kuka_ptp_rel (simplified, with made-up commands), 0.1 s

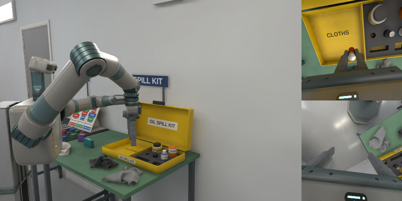R joints 140 26 -129 114 -51 66 -116, 505 -133 322, 0 0 -100, 0 100 0, 128. L joints 78 70 -71 108 88 -99 77, 533 458 170, -1 0 -100, 65 -76 -1, 26. Torso joints 735. Base. Camera 436 -1297 697, 14 98 -16, 99 -14 -1

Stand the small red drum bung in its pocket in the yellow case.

L: PTP_REL {A1 0.30, A2 -2.89, A3 -0.03, A4 -2.58, A5 -0.69, A6 -0.40, A7 0.18}
L: GRIP(21.2)
